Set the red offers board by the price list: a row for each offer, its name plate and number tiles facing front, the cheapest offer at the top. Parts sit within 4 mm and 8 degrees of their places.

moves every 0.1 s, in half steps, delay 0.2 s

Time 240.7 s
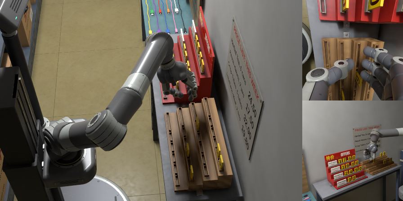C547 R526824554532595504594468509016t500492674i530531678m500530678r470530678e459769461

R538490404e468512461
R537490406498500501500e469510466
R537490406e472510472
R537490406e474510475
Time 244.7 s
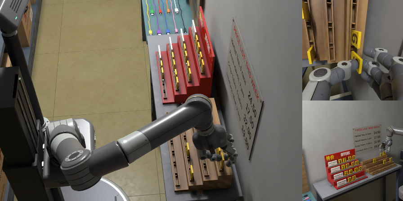C547 R554824483531595503594468509001t500500670i530531678m500524681r470530678e444780441

R474444563e498464530
R466470582e501474523
R462492590e504484517
R461504591e507488515
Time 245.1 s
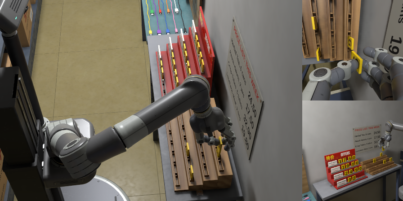C547 R548811496531595503594468509001t500500670i530531678m500524681r470530678e444773447

R462510590e511492514
R462514590e515492516
R462516590e520492518
R462516590e523492522
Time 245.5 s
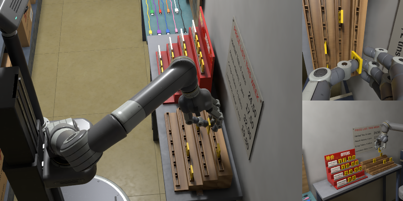C547 R540812514532595503594468509001t500500670i530531678m500524681r470530678e446770451

R462516590e526492525
R461516591e528492528
R461514588e529490533
R461514588e530488537
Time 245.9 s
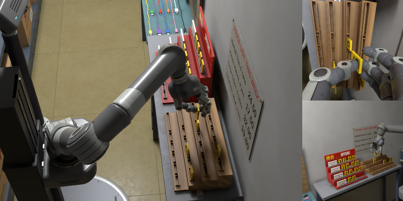C547 R532816535531595503594468509001t500500670i530531678m500524681r470530678e452768457

R462516590e531488542
R462516590e531488547
R462516590e530488550
R462516590502500499500e531488554
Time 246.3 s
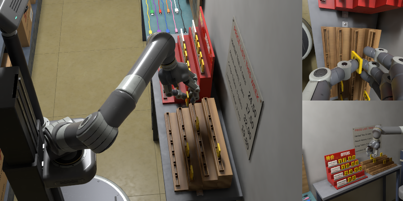C547 R522820557531595503594469509001t500500670i530531678m500524681r470530678e458765467

R462516590e530488558
R461516588e528488563
R461520588e527490565
R463526587e527494568
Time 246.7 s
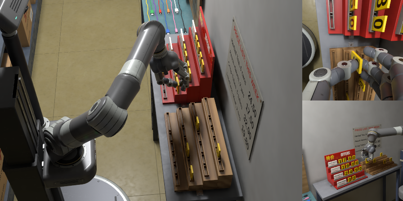C547 R515823575532595502594468509001t500500670i530531678m500524681r470530678e465761481

R465536583e529500567
R468544578e529506564
R475554561e529512551
R482560541e529516536
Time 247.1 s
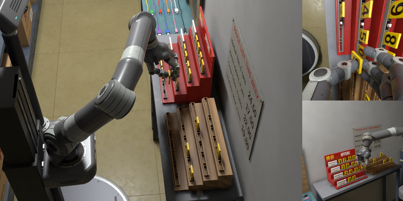C547 R506830594532595502594468509001t500500670i530531678m500524681r470530678e471761497

R491554520e525518518
R498544507e519516505
R500528500
R500516500
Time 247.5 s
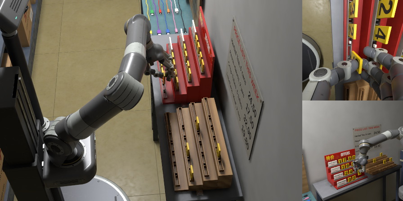C547 R503842602532595502594468509001t500500670i530531678m500524681r470530678e476764503

hold
R502502499
hold
hold
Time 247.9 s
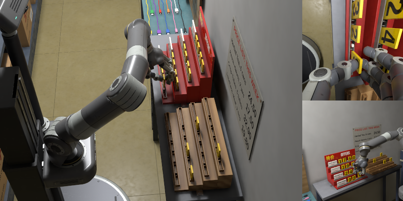C547 R503845602532595503594468509001t500500670i530531678m500524681r470530678e477764502

R500502500
R499506498502500499500
R499512498
R500514500
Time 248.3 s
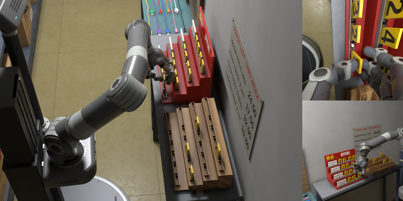C547 R503846602532595504594467509001t500500670i530531678m500524681r470530678e477765502

R500516500
R499516498
R499510498
hold
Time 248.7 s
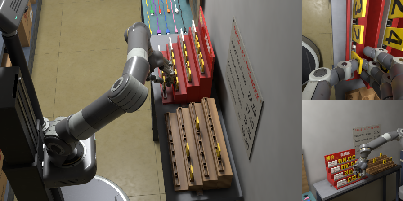C547 R503850602532595504594467509001t500500670i530531678m500524681r470530678e478766502

hold
R500500500t500493503m500505500
Rt500489505m500504500
Rt500488505
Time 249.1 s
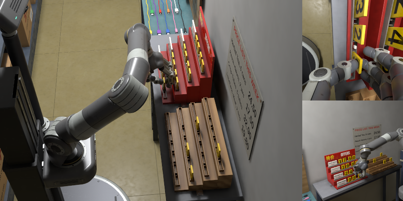C547 R503850602532595504594467509002t500499671i530531678m500525681r470530678e478766502

Rt500493503m500503499
Rt500499500m500503499
Rt500502499m500503499
Rm500503499
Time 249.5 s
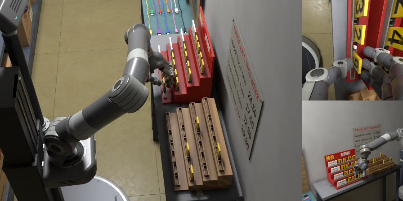C547 R503850602532595504594467509016t500489675i530531678m500529680r470530678e478766502

Rm500501499
hold
Rm500499499
hold
Rm500500499
R500498500
R500484500
R500470497
R503460485e486490483
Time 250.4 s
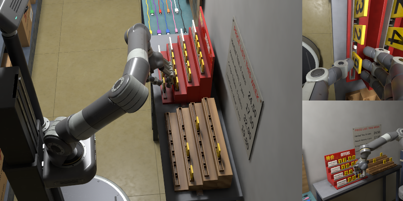C547 R503850602532595504594468509016t500491674i530531678m500530678r470530678e477765502

R508456465e481490467
R512464439e475494441
R516476415e472500422
R520486404e470506413
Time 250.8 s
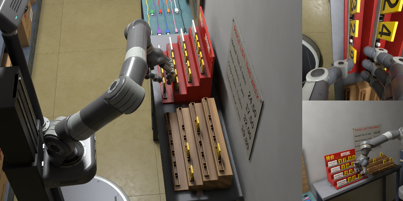C547 R504841596532594504594467509016t500491674i530531678m500530678r470530678e473763494

R521492403e469512414
R520494404e467516418
R520494404e462518422
R520496404e459520425
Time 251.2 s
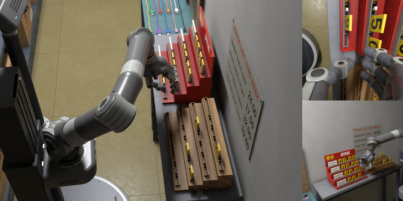C547 R509837573533594505594467509016t500491674i530531678m500530678r470530678e466766473

R520496401497500503500e456520430
R518496402e454520434
R520496404e451522437
R520494404e448522442
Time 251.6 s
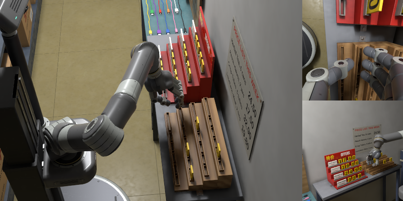C547 R513836551532595504594468509016t500491674i530531678m500530678r470530678e456771456

R520494404e446522449
R518496405e446522453
R520496404e446522459
R520494404e448520465
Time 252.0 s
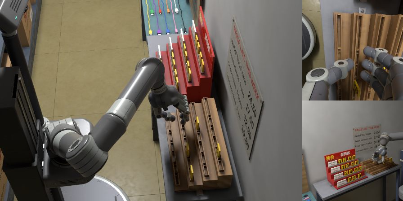C547 R517835532532595504594468509016t500491674i530531678m500530678r470530678e444777443

R520494404e449518469
R520496404e451514475
R520498404498502501500e457514479
R520498404e459514482
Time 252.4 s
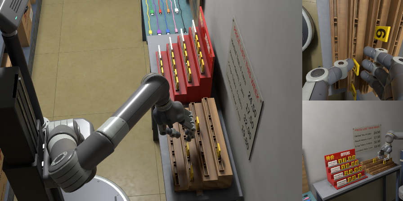C547 R522834511532595504594468509016t500491674i530531678m500530678r470530678e432782435

R518502408e463514483
R516508415e470516486
R516516428e478516489
R510528456e490516490
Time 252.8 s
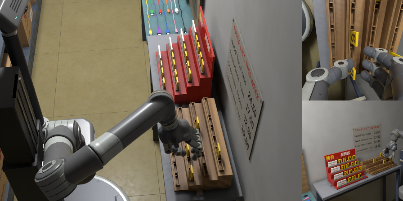C547 R526834490531595504595469509016t500491674i530531678m500530678r470530678e424786431

R505534481e497516490
R501532494e499512493
R500524500e502508496
R498516501e503506497
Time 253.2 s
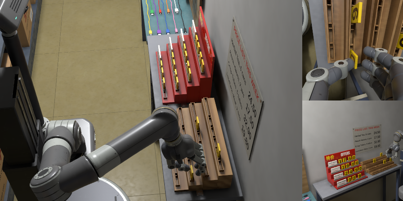C547 R528841481531595503595469509016t500491674i530531678m500530678r470530678e422790429

R500510500
hold
hold
hold
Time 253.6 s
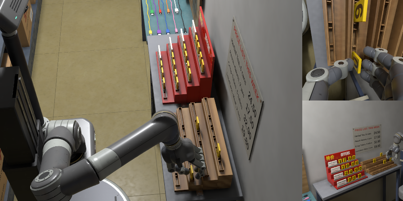C547 R528844481531595503595469509016t500491674i530531678m500530678r470530678e422791428

Rt500509495m500497501
hold
Rm500497501
Rt500505497m500497501
Rm500497501
